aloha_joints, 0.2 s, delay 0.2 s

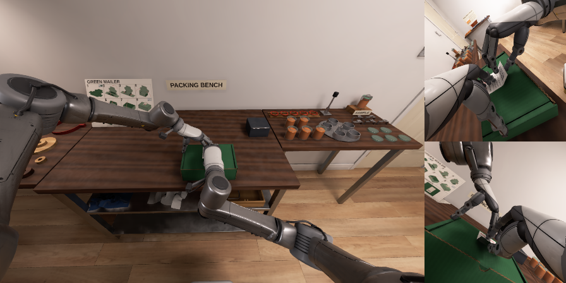R joints 27 16 -60 112 -42 -79 69, 599 0 899, 67 0 -74, 74 1 67, 16, tips 16 33 134, 25 65 136, 6 65 135, -11 66 131. L joints 91 45 -116 79 -18 35 94, 650 61 876, 1 -4 -100, -2 100 -4, 104, tips 9 11 133, 25 -113 135, 7 -114 135, -11 -113 132. Torso joints 680. Base. Camera 138 -1 1386, 75 -2 -66, -3 -100 0
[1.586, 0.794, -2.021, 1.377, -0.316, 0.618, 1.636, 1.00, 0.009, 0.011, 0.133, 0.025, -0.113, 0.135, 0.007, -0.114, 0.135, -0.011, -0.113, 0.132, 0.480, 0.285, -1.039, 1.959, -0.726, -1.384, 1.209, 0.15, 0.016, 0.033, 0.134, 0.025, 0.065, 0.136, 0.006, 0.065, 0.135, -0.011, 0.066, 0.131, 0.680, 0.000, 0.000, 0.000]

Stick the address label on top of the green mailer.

[1.569, 0.782, -2.023, 1.360, -0.313, 0.625, 1.626, 0.90, 0.011, -0.001, 0.136, 0.025, -0.114, 0.134, 0.006, -0.110, 0.136, -0.011, -0.113, 0.132, 0.482, 0.282, -1.038, 1.973, -0.722, -1.395, 1.197, 0.13, 0.016, 0.036, 0.133, 0.025, 0.066, 0.136, 0.006, 0.065, 0.135, -0.011, 0.066, 0.131, 0.679, 0.000, 0.000, 0.000]
